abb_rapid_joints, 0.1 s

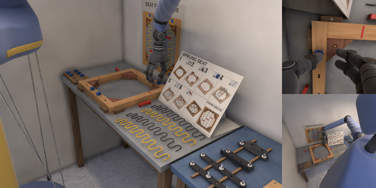R joints 89 52 -120 96 -60 -1 -25, 703 -420 78, -5 3 -100, -92 38 6, 29, tips 0 -26 177, 15 26 178, -15 26 178. Torso joints 887. Base. Camera -541 -1128 696, 75 49 -45, 55 -84 0
MoveAbsJ [88.5,52.3,-120.4,96.2,-59.7,-1.0,-24.8], vmax, fine, tool0;
g_MoveTo 29.2;
Set_thumb [0.0,-26.1,176.7];
Set_index [15.2,25.5,178.4];
Set_middle [-15.2,25.7,178.4];
Set_torso [887.1];
Set_base [0.0,0.0,0.0];

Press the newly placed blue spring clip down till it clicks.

MoveAbsJ [87.9,52.0,-120.4,95.6,-59.2,-1.1,-25.3], vmax, fine, tool0;
g_MoveTo 29.6;
Set_thumb [0.0,-26.8,176.9];
Set_index [15.2,25.4,178.4];
Set_middle [-15.2,24.9,178.3];
